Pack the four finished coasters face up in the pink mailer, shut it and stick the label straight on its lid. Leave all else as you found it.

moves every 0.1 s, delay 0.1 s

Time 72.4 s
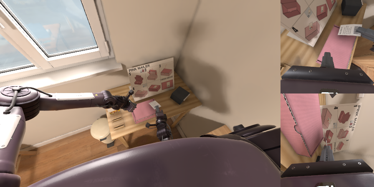C555 R529673336497529596487405528000e597615258 L492673340544582537565500424000e408570285 E486555

R458502489500506499500e446524467
R472502492500504500500e460513479
R486501496
hold
R501499500500500500500
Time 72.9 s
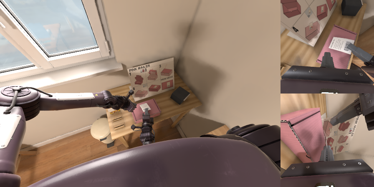C555 R513675332504529596489405529000e574627243 L492673341544582537565500424000e409570286 E486555

hold
R500500499 L501499499
R500506499 L508502502
R501512499 L517505505
R502514500 L529508509
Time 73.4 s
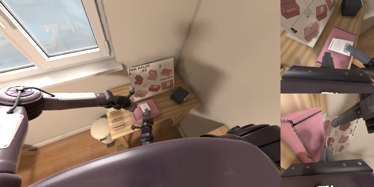C555 R513677332504529596489405529000e573627243 L495674342544582537565500424000e410571286 E486555

R502514500 L535510512e534513511
R501509500 L530511509e532511509
L519511505
L510511502
L504511501
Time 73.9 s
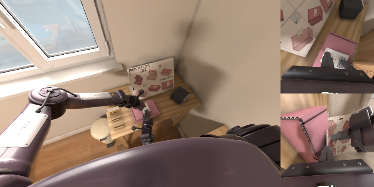C555 R513681332504529596489405529000e570628243 L508680346543582537565500424000e424578290 E486555

L502512500
R500499499500500500514 L501511499
L501506499
hold
hold
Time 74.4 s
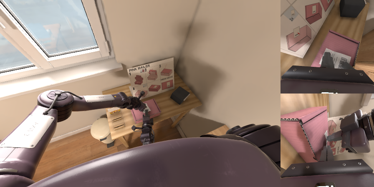C555 R513681333505529596489405529000e571628244 L510685347544582537565500424000e428582290 E486555

hold
hold
R501500498
R503499492
R506497484
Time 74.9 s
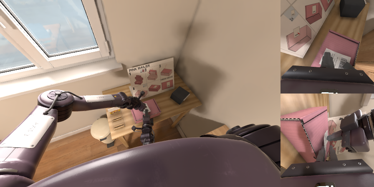C555 R514681332505529596489405529014e571628244 L510685347544582537565500424000e428582290 E486555

R510496478e509496481
R515494475500500500540e512493475 L500502499
R523487479501500500540e520489475 L502497496
R530480485501500500540e529485480 L504491491
R535476489500500500540 L506491485
